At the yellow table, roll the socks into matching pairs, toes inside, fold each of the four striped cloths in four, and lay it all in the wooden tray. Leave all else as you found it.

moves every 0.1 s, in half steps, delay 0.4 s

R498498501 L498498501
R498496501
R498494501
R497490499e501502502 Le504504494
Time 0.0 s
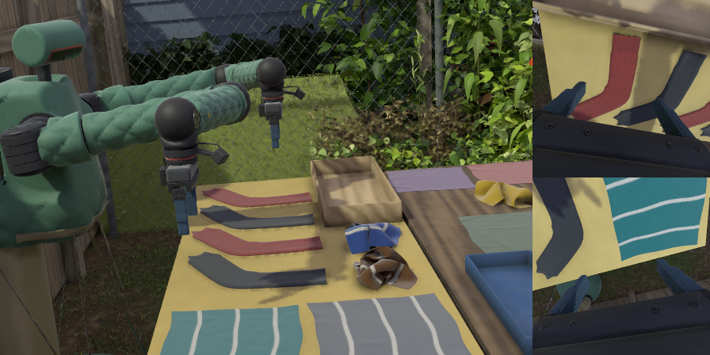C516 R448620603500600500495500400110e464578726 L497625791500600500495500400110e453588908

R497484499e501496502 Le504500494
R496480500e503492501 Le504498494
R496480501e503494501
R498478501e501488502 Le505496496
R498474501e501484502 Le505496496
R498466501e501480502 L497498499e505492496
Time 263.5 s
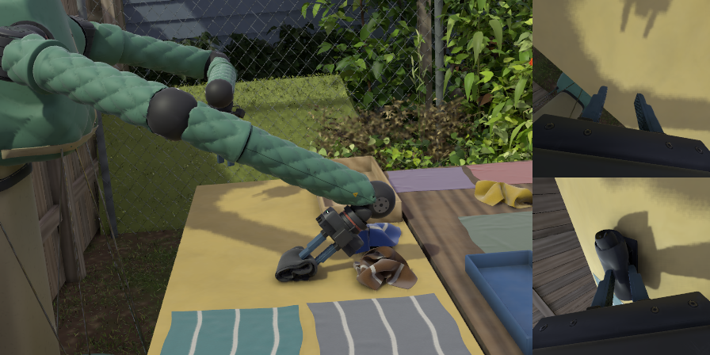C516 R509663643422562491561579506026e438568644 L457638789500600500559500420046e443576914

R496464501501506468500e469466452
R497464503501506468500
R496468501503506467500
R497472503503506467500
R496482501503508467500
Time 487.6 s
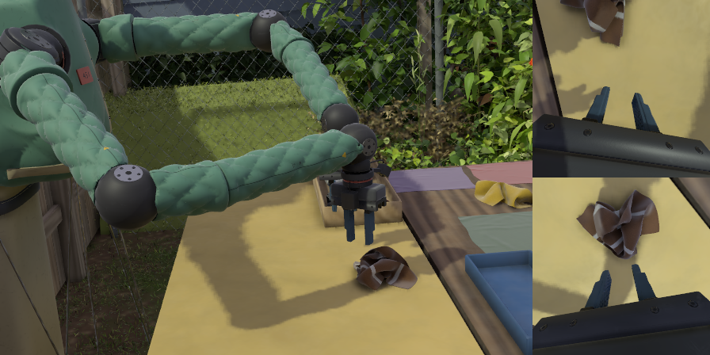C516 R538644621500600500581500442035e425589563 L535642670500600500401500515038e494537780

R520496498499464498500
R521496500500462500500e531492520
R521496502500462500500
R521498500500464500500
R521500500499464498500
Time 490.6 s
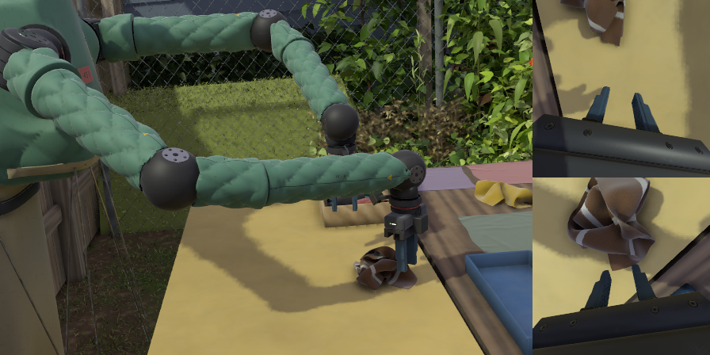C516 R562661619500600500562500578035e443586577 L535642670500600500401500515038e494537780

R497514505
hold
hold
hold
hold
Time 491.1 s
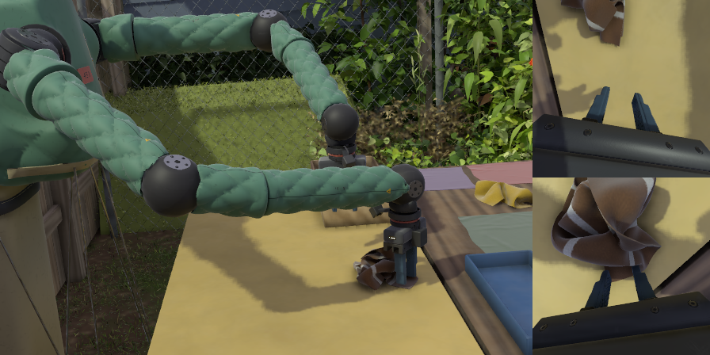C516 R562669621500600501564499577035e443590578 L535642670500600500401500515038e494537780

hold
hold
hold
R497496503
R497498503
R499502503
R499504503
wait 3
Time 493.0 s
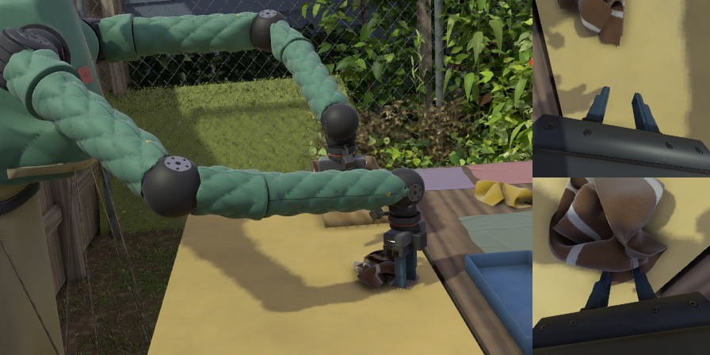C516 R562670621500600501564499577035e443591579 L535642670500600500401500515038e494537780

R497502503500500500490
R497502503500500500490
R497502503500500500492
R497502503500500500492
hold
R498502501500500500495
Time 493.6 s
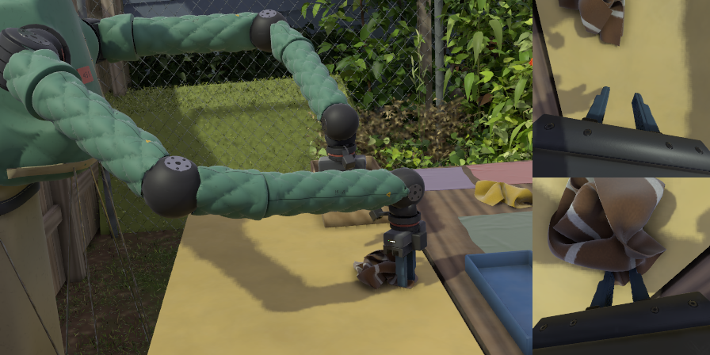C516 R562670621500600500564500577017e443591579 L535642670500600500401500515038e494537780

hold
hold
hold
hold
hold
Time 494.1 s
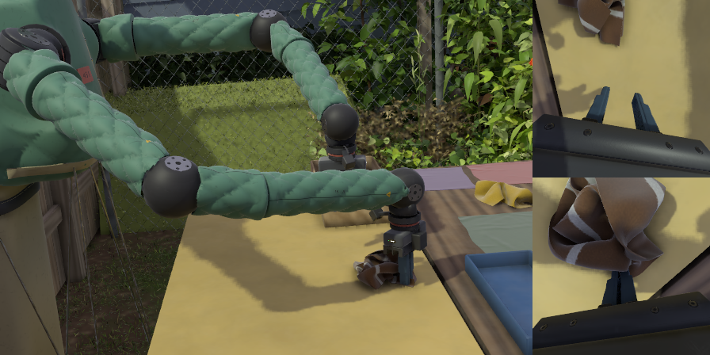C516 R562670621500600500564500577003e443591579 L535642670500600500401500515038e494537780

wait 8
R496484501500502500500 L495496506496500501518
R494464500500504500500 L493494511492498502500
R491440499499506498500 L489492518488498502500
R487424500500506500500 L486490521486498502500
R486418502500508500500 L484488522484498503500
R484420501501510502500 L484490522482498503500
R482424503501514504500 L484490522482498502500
R480424504504516505500 L484490522482498502500
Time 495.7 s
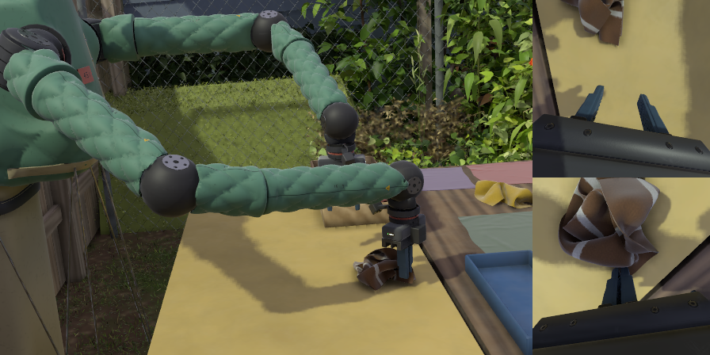C516 R561664620501600500566499575003e442589577 L534642671499600496401500514056e494538785

R477422507506518505500 L484490524480498502500
R473422508506520505500e501480491 L483490526480500504500e490528549
R469424510506520505500e501480491 L481488525480500502500
R466424511506520505500e500482492 L481488525480498502500
R464426513508520504500 L481490525480498502500
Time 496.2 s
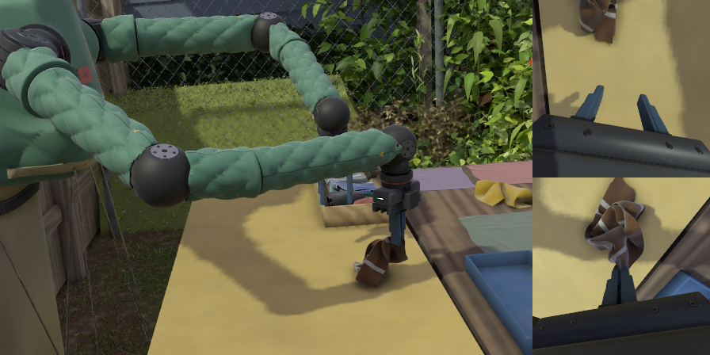C516 R557644621499600501573500568003e440583571 L530639676498598480401500512056e493540801

R464428513508518504500 L482490522482498503500
R462430514506518506500 L482490522482498503500
R462432514506520506500 L483488520480498502500
R461432514506522505500 L481490519480498502500
R459436515507520502500 L482490516480498502500
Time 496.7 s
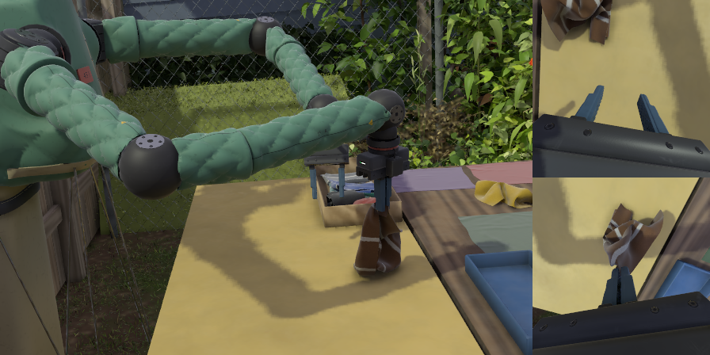C516 R550625623497600507584499554003e436577565 L526637682496593463401500511056e490544817

R455436516507520502500 L480490517480500502500
R455440516505522503500 L480492517480500502500
R454440521505522503500 L481488514480498502500e482538531
R452440521506522500500 L481490514480498502500e481534533
R448442522506520500500 L481490512480498502500e480542529
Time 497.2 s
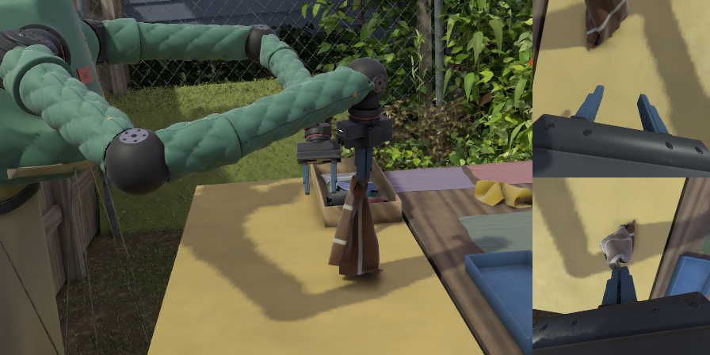C516 R540608626495599513593499538003e431573560 L521635687495585447400500509056e485551831

R446444523505520503500 L481490512482498502500
R445444526507522502500e488486489 L481490512482498502500
R444444528507522502500e486486488 L481490512480498502500
R441446527507522502500e483486486 L483490512480498502500
R442450529505520503500e486490490 L482490510480500502500
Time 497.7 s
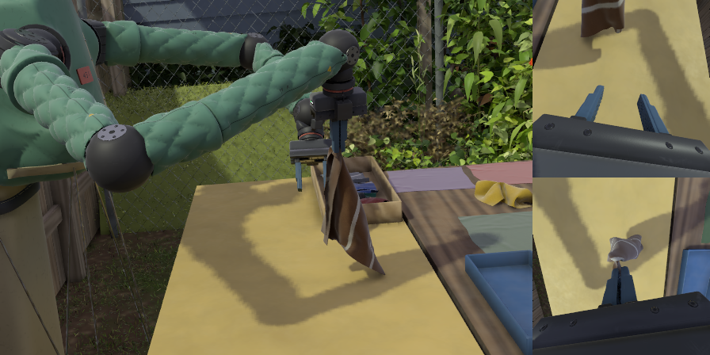C516 R529594630498598519598498521003e424570554 L517633690495575434400500508056e480558843

R452460521504516501500 L485490507484500501500
R467472517504512501500 L489494506489498499500
R482484510
L496498501498500501500
hold
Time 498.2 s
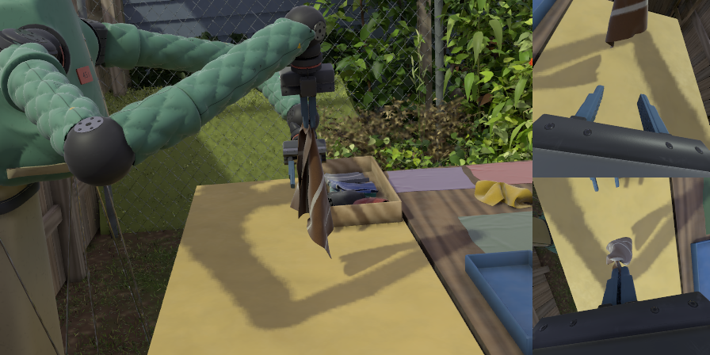C516 R513580637501597524600499499003e418565549 L513631693495561421400500507056e473568852

hold
hold
hold
hold
hold
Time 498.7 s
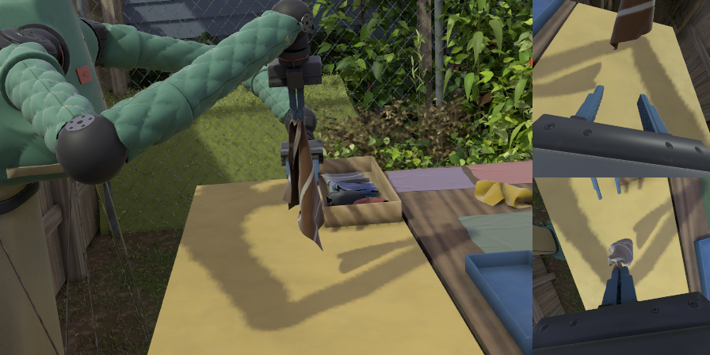C516 R509576638502597526600500494003e416564548 L512631693495558418400500506056e471571854

hold
hold
hold
hold
hold
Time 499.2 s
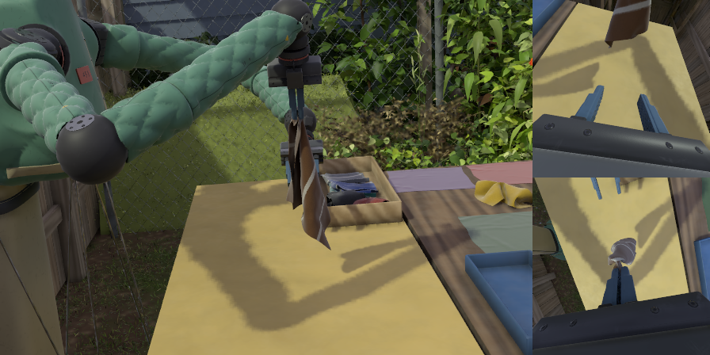C516 R509576638502597526600500494003e416564548 L511631693495557418400500506056e471571854

hold
hold
hold
hold
hold
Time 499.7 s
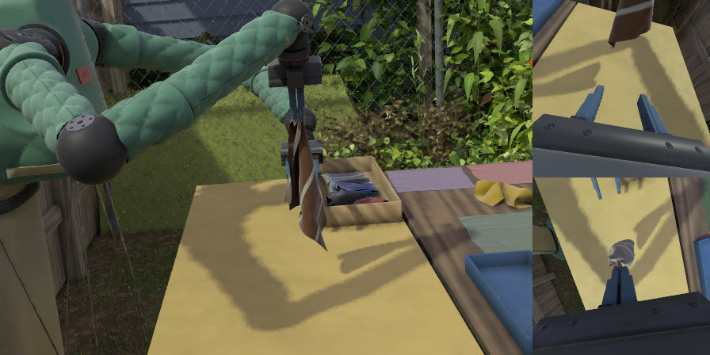C516 R509576638502597526600500494003e416564548 L511631693495557418400500506056e471571854

hold
hold
hold
hold
hold
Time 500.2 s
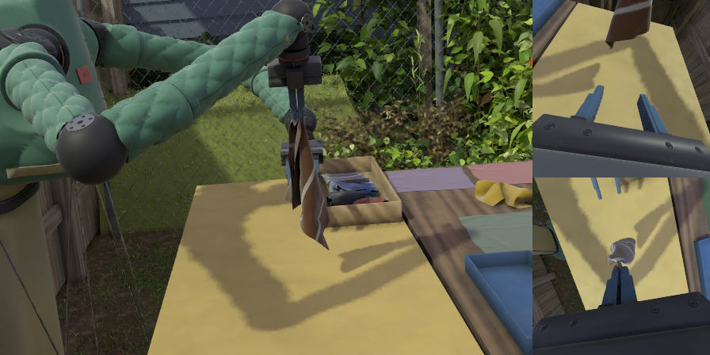C516 R509576638502597526600500494003e416564548 L511631693495557418400500506056e471571854

hold
hold
hold
hold
hold
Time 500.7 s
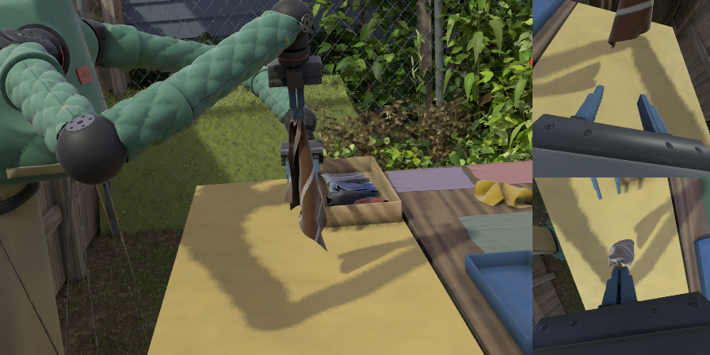C516 R509576638502597526600500494003e416564548 L511631693495557418400500506056e471571854

hold
hold
hold
hold
hold
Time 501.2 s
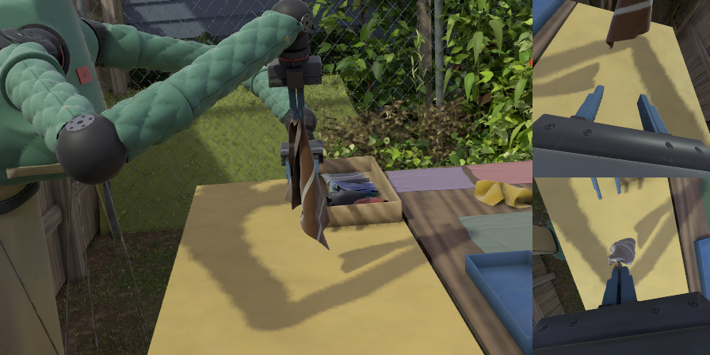C516 R509576638502597526600500494003e416564548 L511631693495557418400500506056e471571854

hold
hold
hold
hold
hold
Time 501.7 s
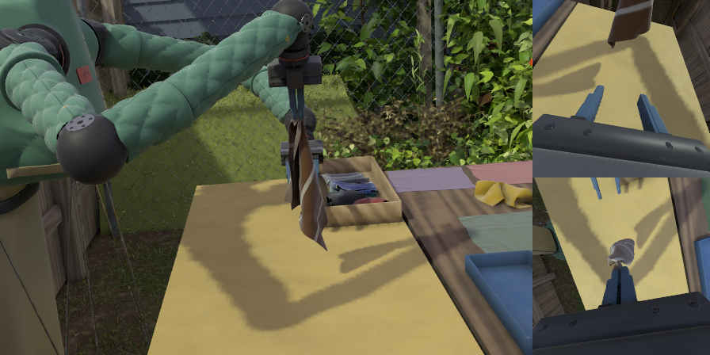C516 R509576638502597526600500494003e416564548 L511631693495557418400500506056e471571854

hold
hold
hold
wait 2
R497496503500508500500 L494496500500498500472
R499496504500516500500 L491494499497494499500
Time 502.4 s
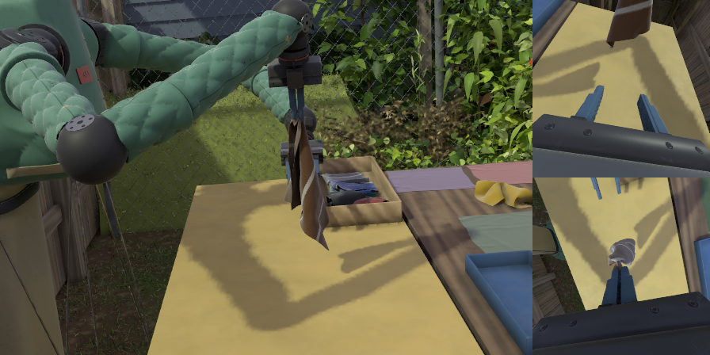C516 R509576638502597526600500494003e416564548 L511631693495557418400500506056e471571854

R500496506498524501500 L489492499497490499500
R500496508498528501500 L489490497497488499500
R501496510500532500500 L489490497497486499500
R501498510500532500500 L486492496497486499500e512478490
R500498508500532500500 L488490495497486499500e512478490
R500496508499532498500 L487488493498486501500e508486493
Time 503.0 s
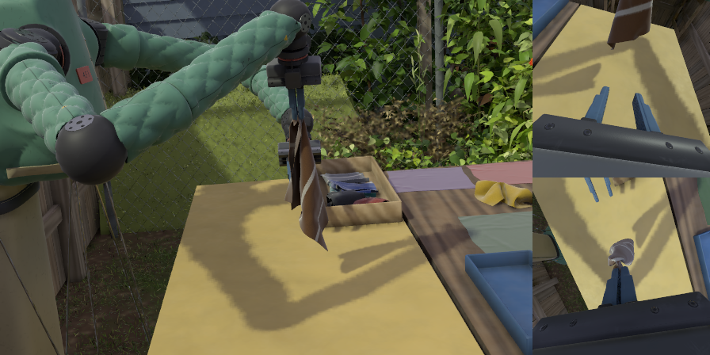C516 R509576639504597525599500484003e416564548 L510630693498557418400500502029e471570855

R500496508499532498500 L487490493498486501500e504504492
R501496510500532500500 L487490493497488499500e499518496
R501496510500530500500 L487492493497488499500e492538496
R501496510498532501500 L489490493496486499500e489546497
R501498510498532501500 L489492493496486501500e487552493
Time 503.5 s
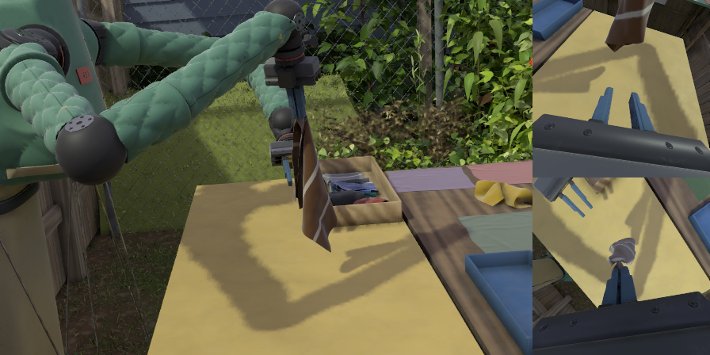C516 R510577640511597523590500457003e415564548 L508628691509555417401500490028e472563855

R501498510500532500500 L491490492497486499500e486554494
R500496508500530500500 L491490492497486499500e487552492
R500496508500530500500 L491488490497486499500e486552490
R501498510500532500500 L493490492497486499500
R501496510500532500500 L495490491497488499500
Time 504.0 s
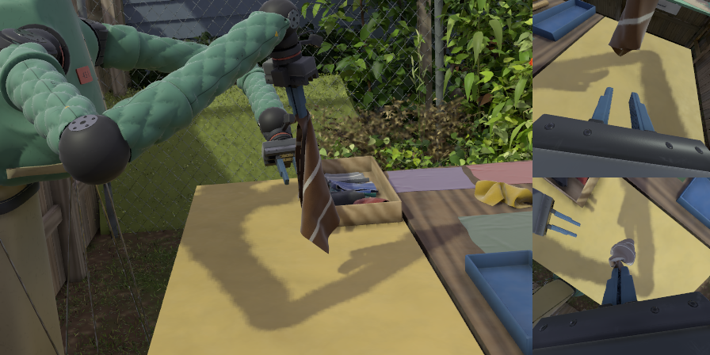C516 R511577642517597518574500432003e417564548 L506627689519553417403500478028e469574856

R501496510498530501500 L495490491496488499500
R501496510498530501500 L495488491496486499500
R501498510500532500500 L495490491497486499500
R500496508500532500500 L497490490497486499500
R500496508500532500500 L497488490497486499500
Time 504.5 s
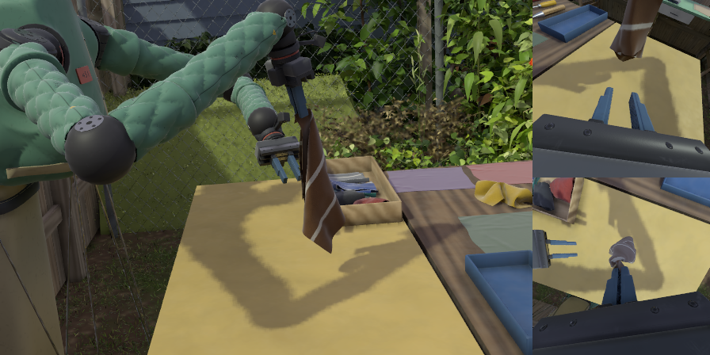C516 R512577644521597513554500416003e419565550 L505625687529552419406501467028e464587854

R501496510500532500500 L497488490497488499500
R501498510500532500500 L496490489499488498500
R499498511500530500500 L499490490499486498500
R499498511500530500500 L498490488497486499500
R502496512500532500500e526500517 L500488487497486499500
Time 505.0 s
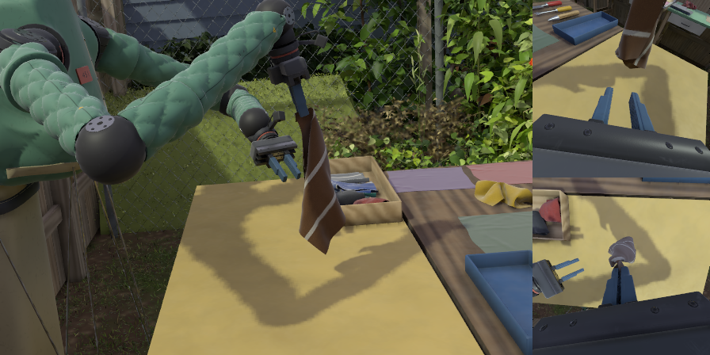C516 R512577646523597506525500403003e423566552 L504622684539549422411500455028e461598850

R502496512500532500500e525484513 L500488487497488499500
R499496511498532501500e521476508 L500488487499488496500
R499496511500532500500e519480509 L500486485499486498500
R501496510500530500500e519484509 L498488486497486499500
R501496510500530500500e522474510 L500488485497488499500
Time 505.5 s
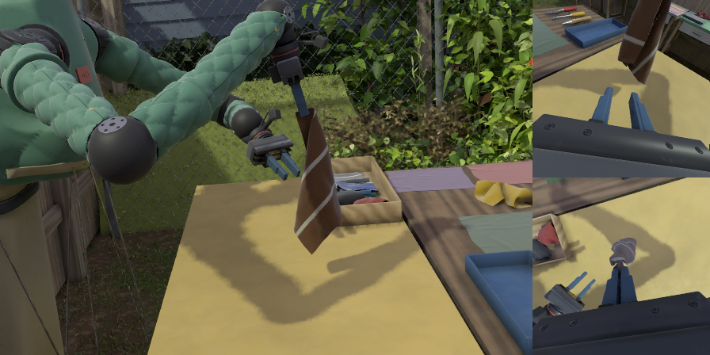C516 R513577648524597500496500400003e427567555 L505620680549548427417500445028e459607844

R501496510500532500500e522468510 L502488485497488499500
R500496513500532500500e522464510 L504488486497486499500
R500496513500532500500e523480514 L502488485497486499500
R499496511500532500500e520478510 L502488485499486498500
R501498510500532500500e520472510 L503488482499486498500
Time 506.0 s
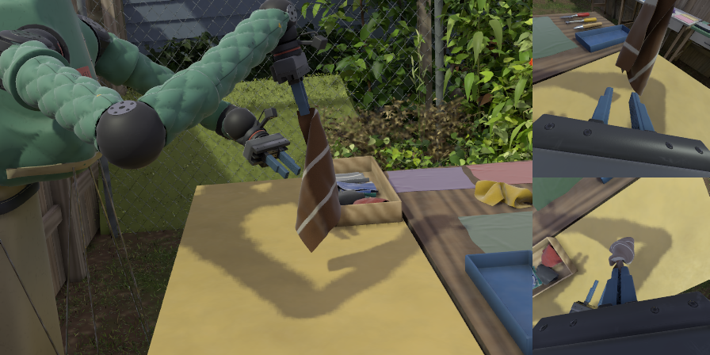C516 R514577650522597492468500405003e432560557 L505618676557546432424500436028e458614836

R501494510500530500500e520466510 L505488484499488498500
R500496513500530500500e521468512 L503486484497488499500
R499496509500524500500e516480510 L503490489497490499500
R498496507500518500500 L501492491499492498500
hold
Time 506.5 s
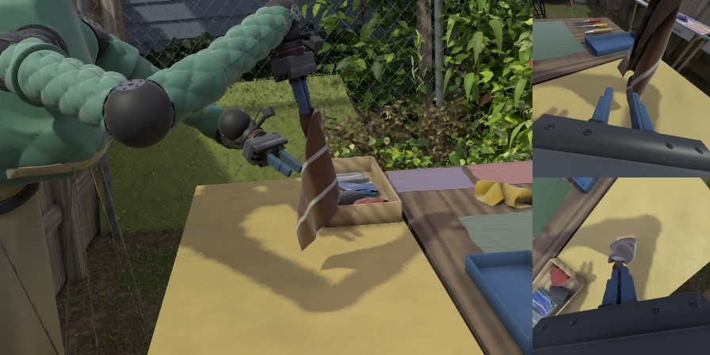C516 R515577652519597486442500418003e436551558 L507616671566545439432500427028e458619827

R499496504
hold
R497498503500502500500
hold
R497496503500500500500
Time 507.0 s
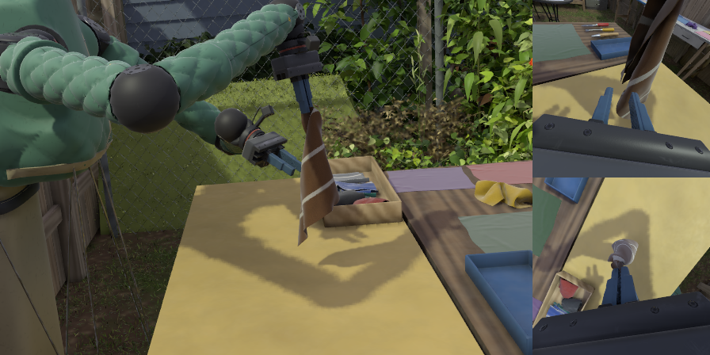C516 R515577654516597483428500431003e438546560 L508614668570544444438500422028e459622820

L498496501
hold
hold
hold
hold
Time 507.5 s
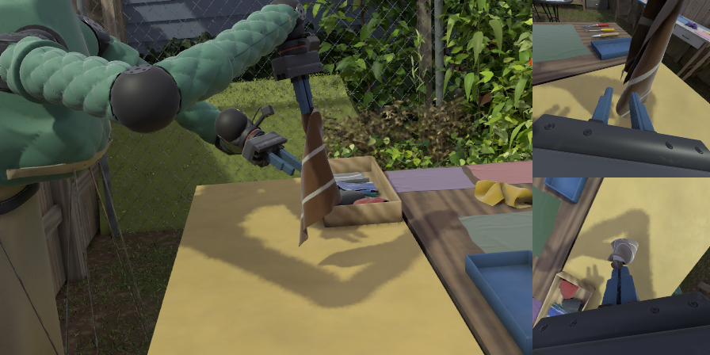C516 R515577654516597483427500432003e438546560 L508614668570544444438500422028e459622820

hold
hold
hold
hold
hold
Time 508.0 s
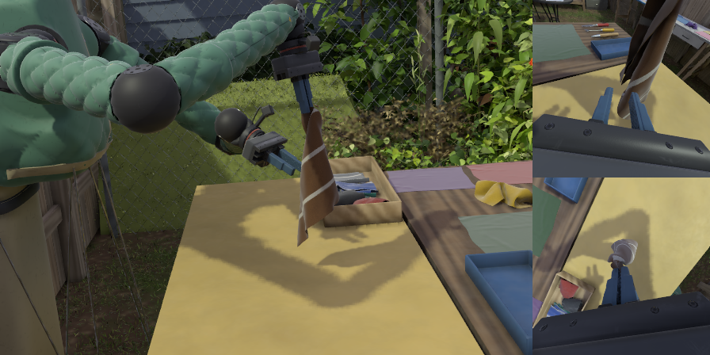C516 R515577654516597483427500431003e439546560 L508614668570544444438500422028e459622820

hold
hold
hold
hold
hold
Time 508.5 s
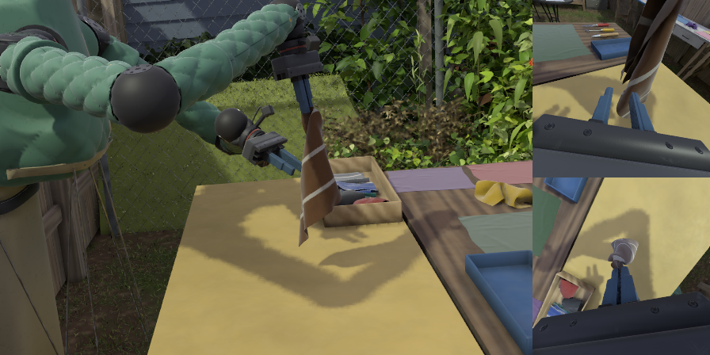C516 R515577654516597483427500431003e439546560 L508614668570544444438500422028e459622820

hold
hold
hold
hold
hold
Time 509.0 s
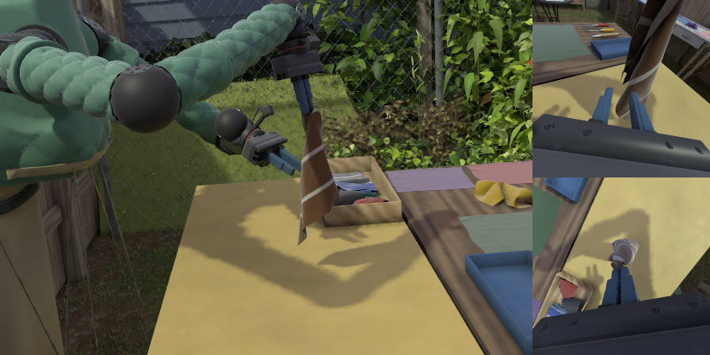C516 R515577654516597483427500431003e439546560 L508614668570544444438500422028e459622820

hold
hold
hold
hold
hold
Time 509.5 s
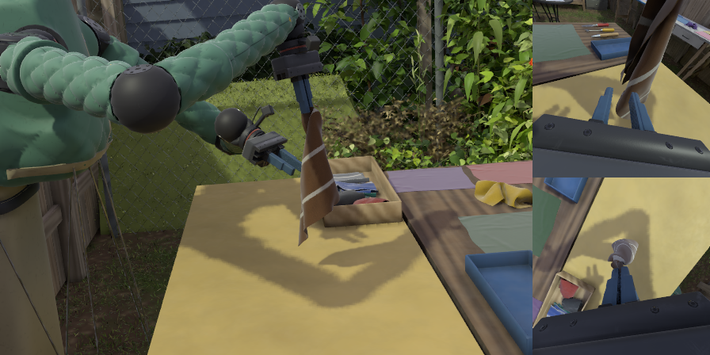C516 R515577654516597483427500431003e439546560 L508614668570544444438500422028e459622820

hold
L504504507497506499500
L514510510494512495500
L525518513494518494500
L531522511491522492500e497480545
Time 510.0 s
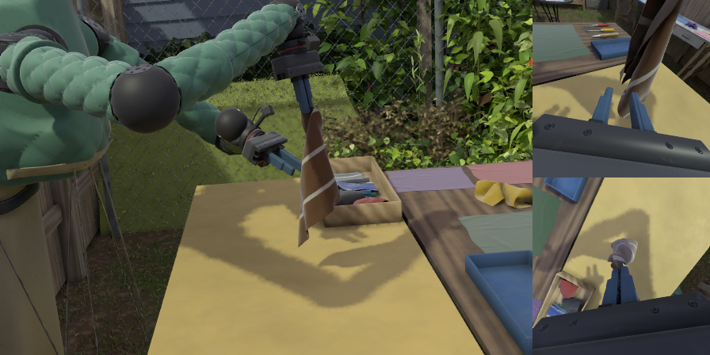C516 R515577654516597483427500431003e439546560 L508614668570544444438500422028e459622820

L534526508491524492500e501476542
L530526503491524492500e504478532
L530526497491522492500e507480521
L531526490489520493500e511482509
L531524484490520495500e516480497
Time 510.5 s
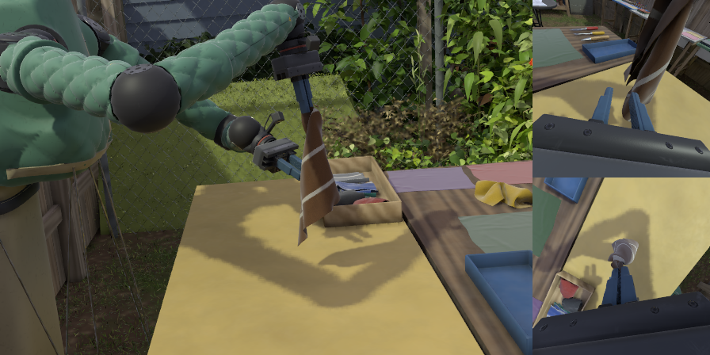C516 R515577654516597483427500431003e439546560 L514619670564537433428499431028e457620828

L528524481492520494500e520480490
L523518480492516494500e520480485
L515512487495510497500e519486486
L506504494497506499500e513490489
Le510492491
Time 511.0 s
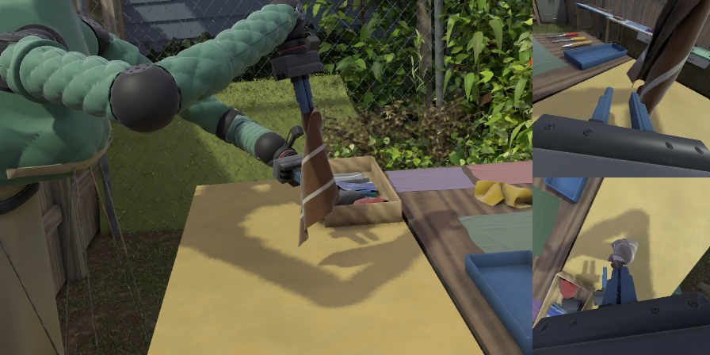C516 R515577654516597483427500431003e438546560 L523626667551528419416499446028e458616833

R497496503
hold
hold
hold
hold
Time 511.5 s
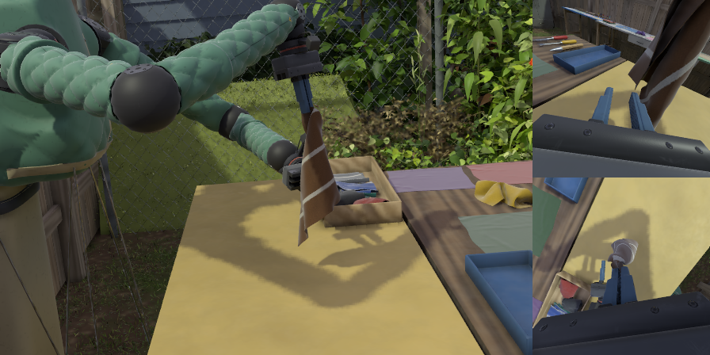C516 R515577654516597483427500431003e438546560 L526629664546524415412500452028e461613832

hold
hold
hold
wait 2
L498498501
L499500496
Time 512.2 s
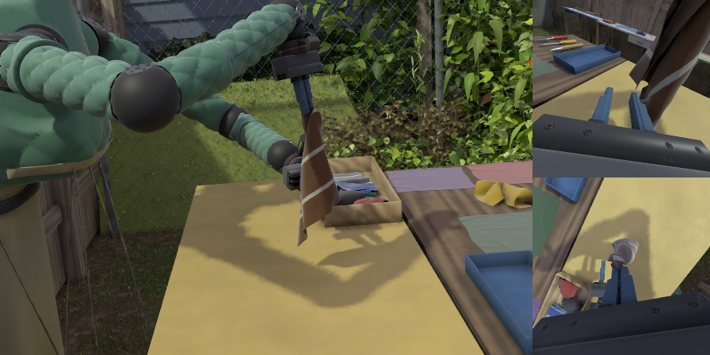C516 R515577654516597483427500431003e438546560 L526629664546524415412500452028e461613832

L502502493
L505502488
L505504484
L507504483
L509504482
L509500482
L509502481
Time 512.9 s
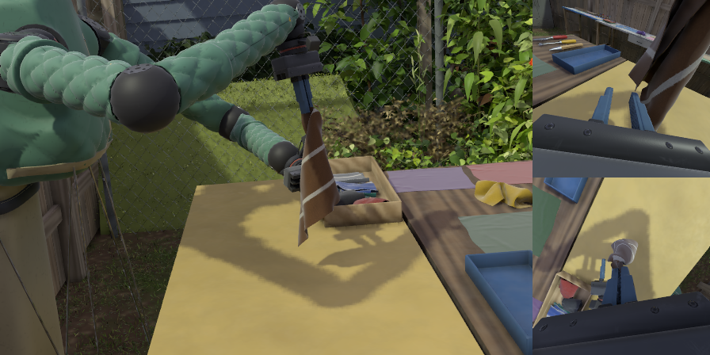C516 R515577654516597483427500431003e438546560 L527630663546524415412500452028e462613830

L511502482
L509500481
L505498482
L499498484
L490498488
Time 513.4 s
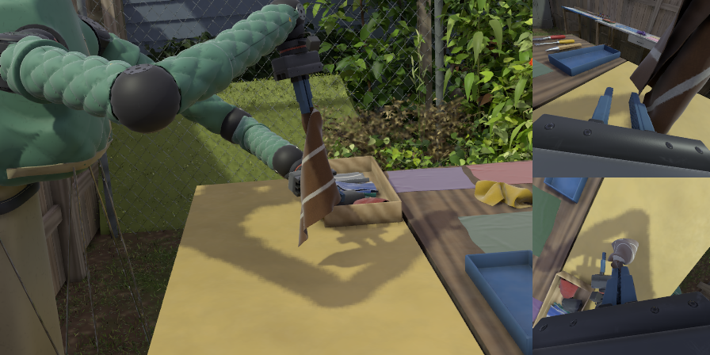C516 R515577654516597483427500431003e438546560 L529631657546524415412500452028e463614824

L482498491
L481496493
L486494494
L491496499
hold
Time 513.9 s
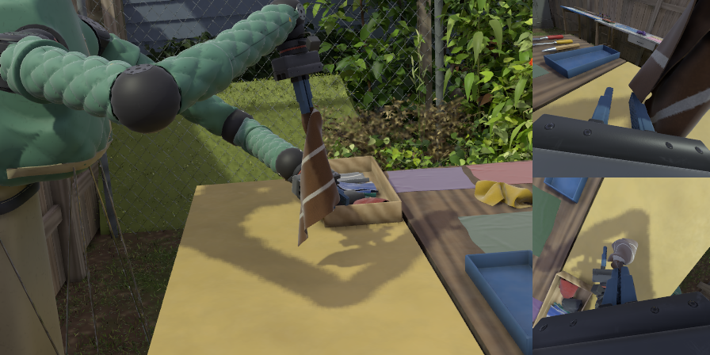C516 R515577654516597483427500431003e438546560 L531632652546524415412500452028e464615819

hold
hold
hold
hold
L497496503
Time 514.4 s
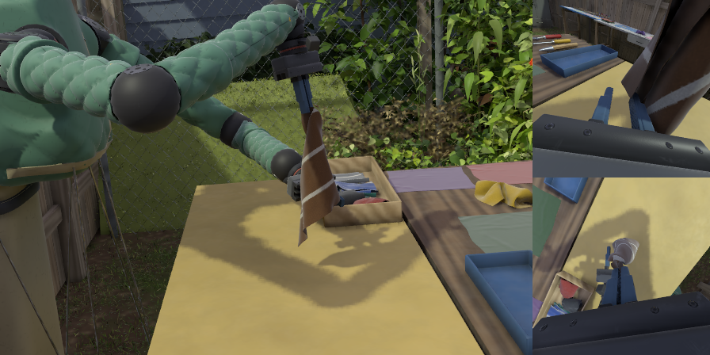C516 R515577654516597483427500431003e438546560 L528632651546524415412500452028e463617818

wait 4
L496492501
L494486502
L494480502
L494476502
L495474504
L495476504
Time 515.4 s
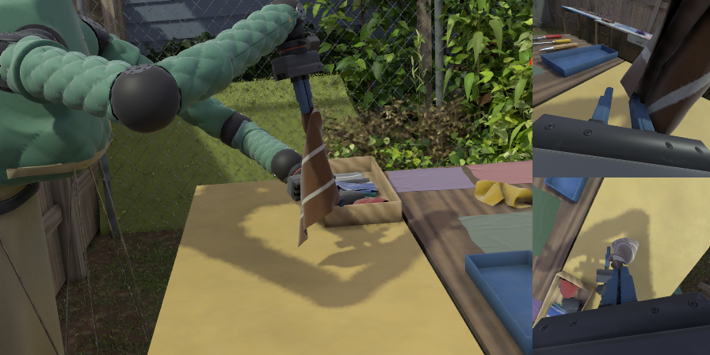C516 R515577654516597483427500431003e438546560 L528632651546524415412500452028e463617818

L495480504
L495486504
L497492505
hold
hold
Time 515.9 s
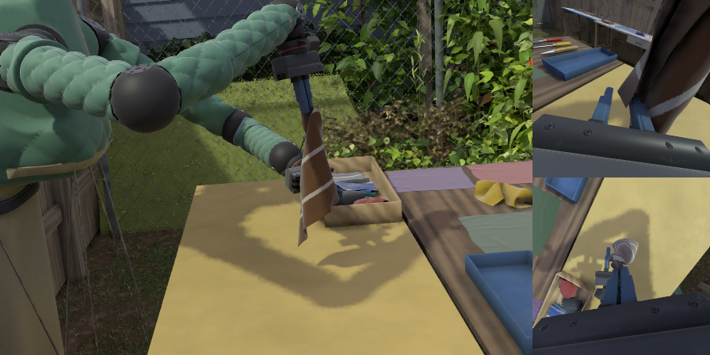C516 R515577654516597483427500431003e438546560 L527626651546524415412500452028e465614819

hold
hold
hold
hold
hold
